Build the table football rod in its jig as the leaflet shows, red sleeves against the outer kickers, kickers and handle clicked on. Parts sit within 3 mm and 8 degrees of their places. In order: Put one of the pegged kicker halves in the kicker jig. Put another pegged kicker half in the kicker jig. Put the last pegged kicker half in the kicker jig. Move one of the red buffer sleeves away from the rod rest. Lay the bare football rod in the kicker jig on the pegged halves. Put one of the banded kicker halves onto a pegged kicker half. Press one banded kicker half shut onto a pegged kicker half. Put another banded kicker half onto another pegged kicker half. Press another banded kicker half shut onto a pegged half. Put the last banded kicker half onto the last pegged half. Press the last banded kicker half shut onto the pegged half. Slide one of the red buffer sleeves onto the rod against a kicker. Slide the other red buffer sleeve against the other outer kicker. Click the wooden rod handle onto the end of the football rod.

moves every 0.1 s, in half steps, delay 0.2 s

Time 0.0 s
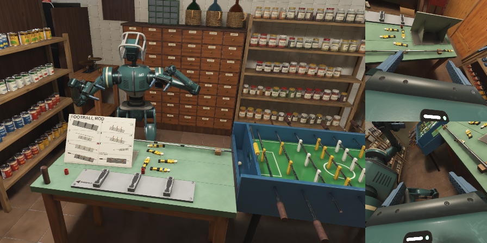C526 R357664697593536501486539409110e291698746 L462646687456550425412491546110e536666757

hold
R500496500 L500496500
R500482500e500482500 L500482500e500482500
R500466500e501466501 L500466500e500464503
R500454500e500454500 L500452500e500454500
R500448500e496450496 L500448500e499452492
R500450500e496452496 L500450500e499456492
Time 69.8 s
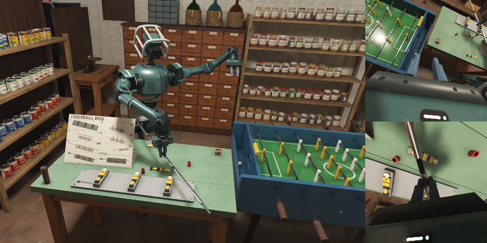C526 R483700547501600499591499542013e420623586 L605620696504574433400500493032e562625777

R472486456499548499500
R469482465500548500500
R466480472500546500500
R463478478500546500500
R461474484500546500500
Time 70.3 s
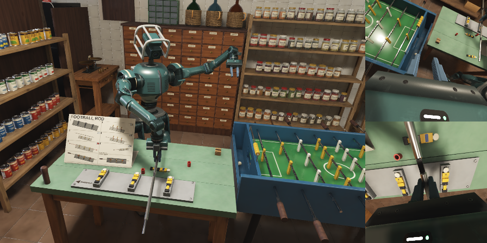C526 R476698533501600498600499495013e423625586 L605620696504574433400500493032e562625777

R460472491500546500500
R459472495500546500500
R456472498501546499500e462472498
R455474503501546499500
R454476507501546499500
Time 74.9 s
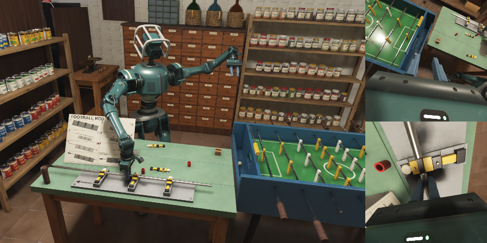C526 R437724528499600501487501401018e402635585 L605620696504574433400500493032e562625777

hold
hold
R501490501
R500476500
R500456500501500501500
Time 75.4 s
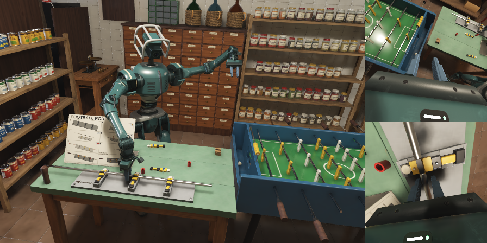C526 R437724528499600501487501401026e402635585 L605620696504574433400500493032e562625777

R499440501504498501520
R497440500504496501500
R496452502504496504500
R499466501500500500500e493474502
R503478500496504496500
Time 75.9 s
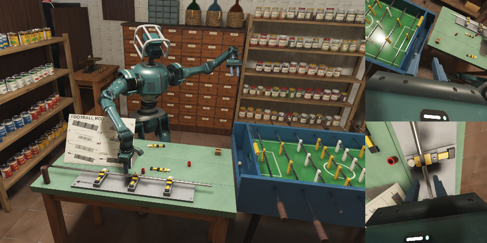C526 R437710528498600503489503401040e399629585 L605620696504574433400500493032e562625777

R501490501496504496500
R500496500499502499500
hold
hold
hold
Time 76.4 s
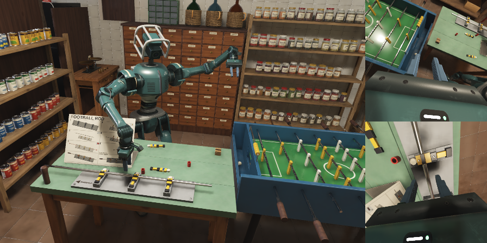C526 R437706528499600501487501401046e396625586 L605620696504574433400500493032e562625777

hold
B501501498
B504505490
B509510478
B515515466
R503502500 B519519456
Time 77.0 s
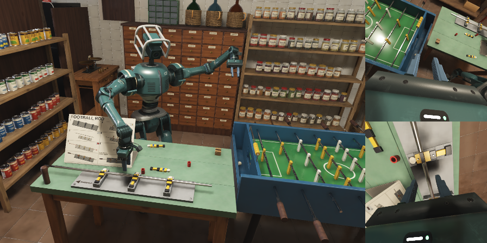C526 R435706528499600501485501401046e396625586 L606619693503574433400500495032e564625775

B523522447
B527525439
B531529431
B532531426
B534531423
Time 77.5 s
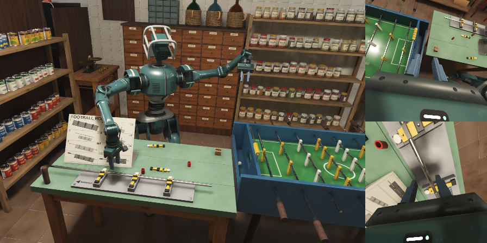C526 R417706531500600501466501406046e391625594 L617619659490574434401500514032e589625751

B534531423
B534531424
B533531424
B531529428
B529527434
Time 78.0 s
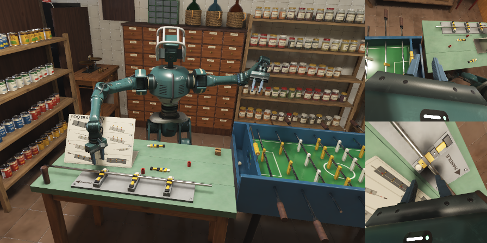C526 R392706541500600501440501420046e385625609 L620620606471574440409500542032e620625702

B526524442
B521521451
B516517460
B512512471
B507507483
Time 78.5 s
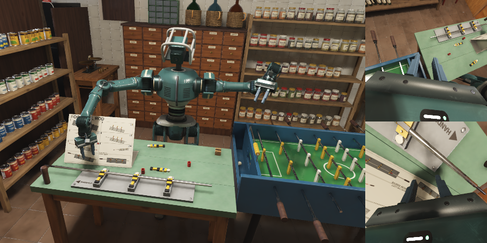C526 R375706553500600501424501435046e383625622 L612620566459574448421499562032e634625657

hold
hold
R503498503 B500500500
R516498500
R533496499501498499500
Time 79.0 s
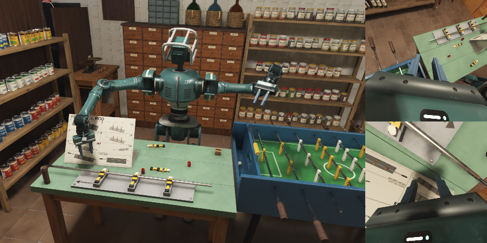C526 R372706556500600501421501438046e383625625 L609620559456574449424500565032e635625646

R564488500503494497500e496496507
R589480502503492497500
R608474502504490498500
R622468501504488496500
R626462505505484494500
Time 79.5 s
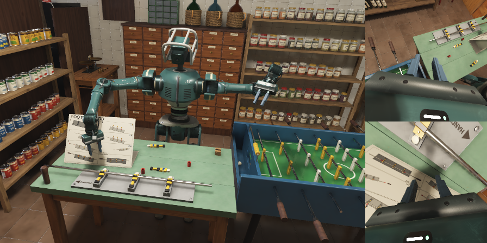C526 R388703557502600503424503435046e383624626 L609619558456574449424500565032e635625646

R624460508505482494500
R623458512504482493500e524474476
R621456517504478490500e526472477
R619452522504476490500
R619450528505472488500
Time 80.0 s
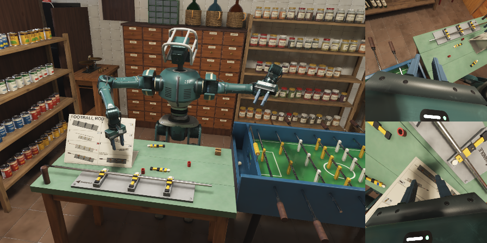C526 R422692559506600507436509424046e388617622 L609620558456574449424500565032e636625646

R616450535505468486500
R613450544503466484500
R608450556500462482500
R601454570499458477500e506484500
R585466588497456473500e488492513
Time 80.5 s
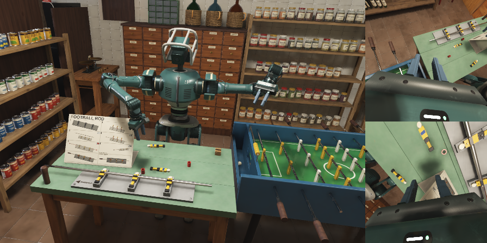C526 R454679569515598513462518409046e394612616 L609620558456574449424500565032e635625646

R566478604494456471500e472506526
R535500614492462469500e449524546
R509524617490470469500e435538565
R484550609487480472500e425550585
R468570597487490475500e427560601
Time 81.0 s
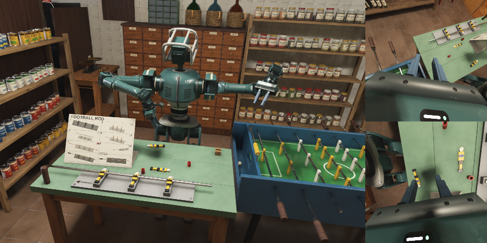C526 R471673596533593517504517402046e389611622 L609620558456574449424499565032e636625646

R461586580489498479500e440558604
R459598568490502484500e455560602
R462608555491504489500e467550586
R467614543492506491500
R478610528494506495500
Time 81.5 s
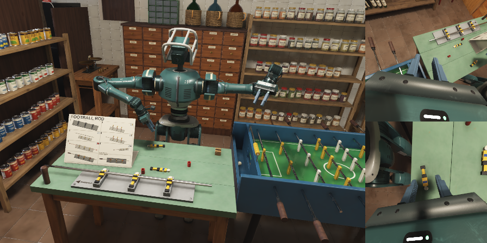C526 R462695619550586509512504401046e372626647 L609620558456574449424500565032e636625646

R485600516497504497500
R493574507500502500500
R497548503e504522490
R500522500
hold
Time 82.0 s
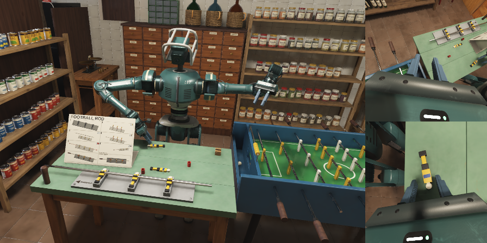C526 R458720625554584505508500400046e370636654 L609620558456574449424500565032e635625645

hold
hold
R504512498
R510524498499500499500
R510530498
R506530500
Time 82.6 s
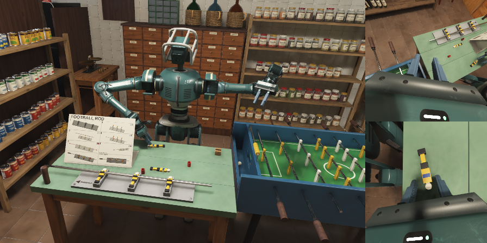C526 R459722625554584504508500400046e371638653 L609620558456574449424500565032e636625646

R503518500
R500506500
hold
R500500500499500501460
R500500500500500500460
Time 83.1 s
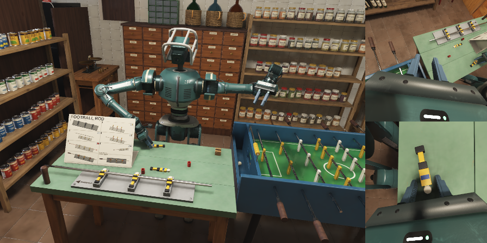C526 R460728624555584504508500400046e372641649 L609620558456574449424500565032e636625646

R501500501500500500460
R500500500
hold
hold
hold
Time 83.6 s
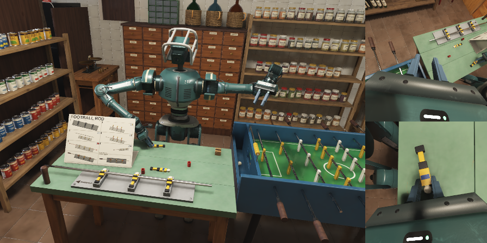C526 R460728625555584504508499400025e372641649 L609620558456574449424500565032e636625646

hold
R500486500
R504466498501500501500
R511438494501502501500
R518418486504506501500
R529400473506510502500e500468484
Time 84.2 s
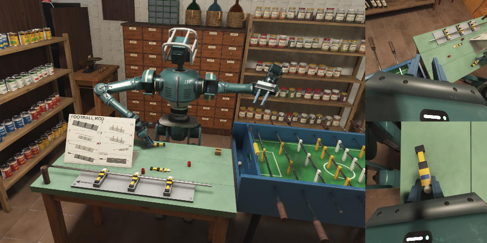C526 R461723624554584504508500400025e372640650 L609620558456574449424500565032e636625646

R536394460507514504500e510466461
R539398444509518505500e515462444
R537404431510524504500e524464436
R532414416510528504500e529460437
R524424404509532505500
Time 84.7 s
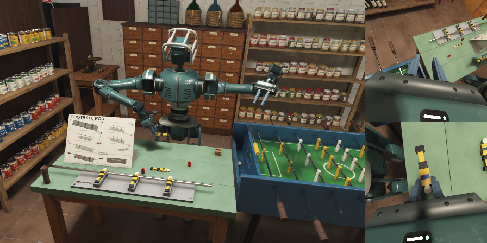C526 R469696613551586503495506400025e373631644 L609620558456574449424500565032e635625645

R515438393509536505500
R505450382507542504500
R494466377504546504500e533476457
R485480375503550505500e533476460
R474496373500554506500e533484463
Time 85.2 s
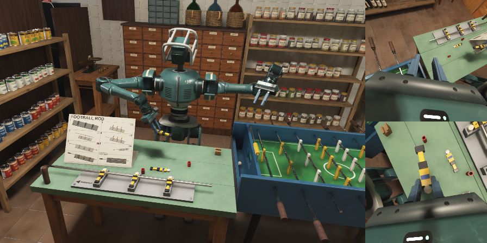C526 R473679585546589494461514409025e382622628 L609620558456574449424500565032e635625645

R465510373498556506500e533490465
R457528377495560506500
R452540385492564506500
R446554399488566505500
R443564410486566507500
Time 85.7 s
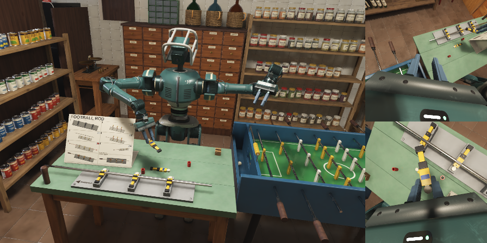C526 R465681551532591473420511441025e391618617 L609620558456574449424500565032e635625646

R444576427485564508500
R450584445483560507500
R460590464483552507500
R468590479486542507500
R480572493490526505500
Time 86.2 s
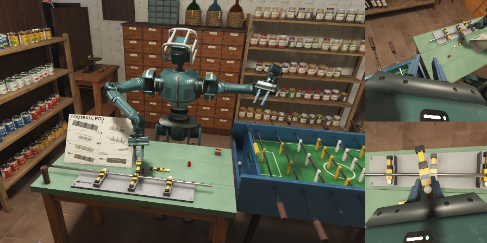C526 R452700530504587450400503495025e399624610 L609620558456574449424500565032e635625645

R490548499496512502500
R497522503499504501500
hold
hold
hold
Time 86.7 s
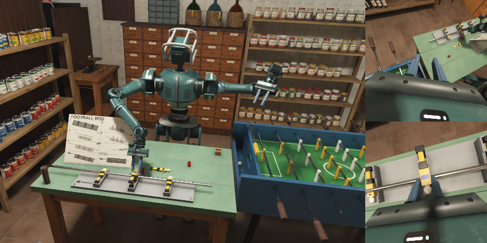C526 R449713529493584446401500513025e404633606 L609620558456574449424500565032e635625645

R501510499501500499500
R503518500
R503516500503500500500
R501510501
R502506504
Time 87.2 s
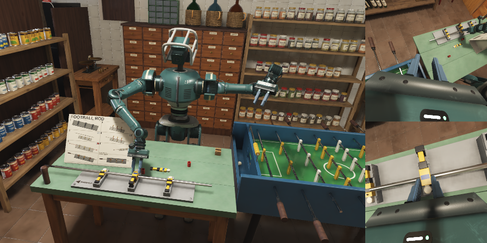C526 R449716529494584446401501513025e405635606 L609620558456574449424500565032e635625645

R500504506
R499502499e501498499
R498504493e505498497
R500504497e505496497
R500502506
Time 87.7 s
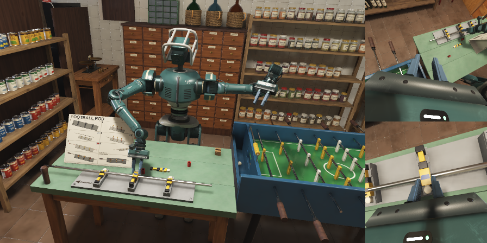C526 R449716529493584447401500513025e405635606 L609620559456574449424500565032e635625645

R502500504
R500502500
R500502497
R500504497
hold
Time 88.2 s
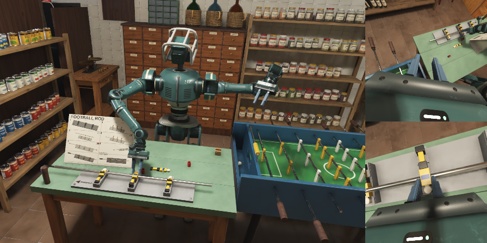C526 R449717529493585447401500513025e406635606 L609620558456574449424500565032e636625646

hold
hold
R500504500500500500510
R500504500500500500509
hold
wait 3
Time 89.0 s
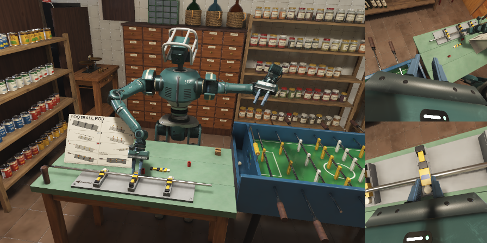C526 R449717529493584447401500513029e406635606 L609620558456574449424500565032e636625646

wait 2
R500484497
R500472494
R497476482499498499500
R496488475
R497494479
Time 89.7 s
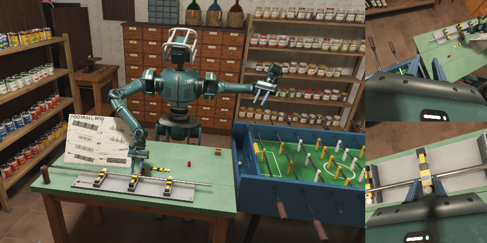C526 R449715528493584447401500513034e405634606 L609620558456574449424500565032e636625646

hold
hold
R499500501500500500466
hold
hold
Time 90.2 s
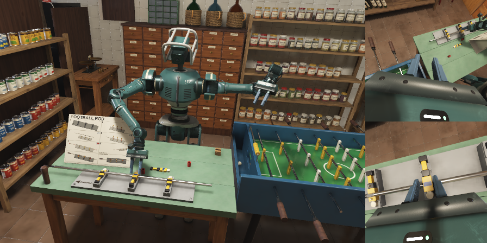C526 R449713525494584446401501512034e406634605 L609620558456574449424500565032e636625646

hold
hold
hold
hold
hold
hold
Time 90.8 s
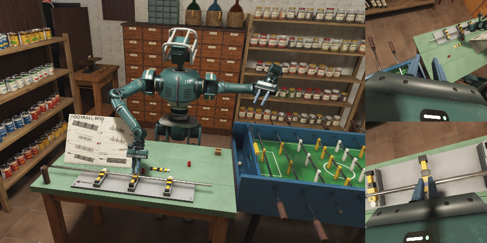C526 R449713525494584446401501512007e406634605 L609620558456574449424500565032e636625646

R500506500
R500510500
R500514500
R500514500
hold
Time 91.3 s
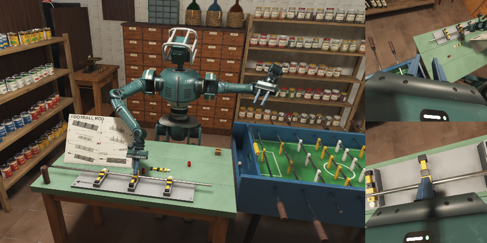C526 R448714525494584446401501512000e406634605 L609620558456574449424500565032e636625646

R500508503
hold
hold
R499516504504500501500
R498526506
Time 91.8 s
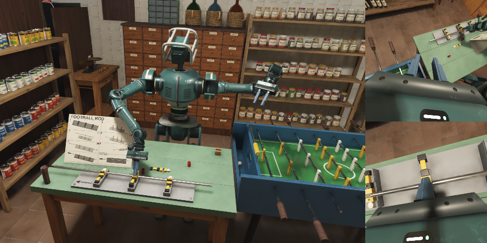C526 R448715525494584446401501512000e407635605 L609620558456574449424500565032e636625646

R496536507507502501500
R494546510508502499500
R494552510510502501500
R492558512
R492560512510500501500
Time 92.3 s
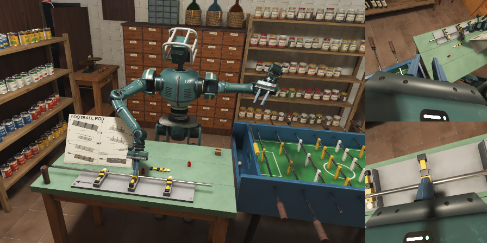C526 R448715525494584446401501512000e407636605 L610619559456574449424500565032e636625646

R492558512
R495544509508500499500
R498528506506500500500
R499516504503500500500e501498499
R500508503501500501500
